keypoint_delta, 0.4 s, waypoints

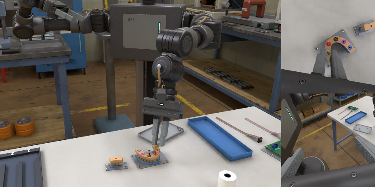R -271 140 1212, 89 42 -18, -15 -10 -98, 110. L 52 424 700, -13 91 -38, -90 5 43, 12. Camera 480, 0 37 93, 100 0 0

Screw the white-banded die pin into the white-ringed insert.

R499500500 L500502500504500498496500502
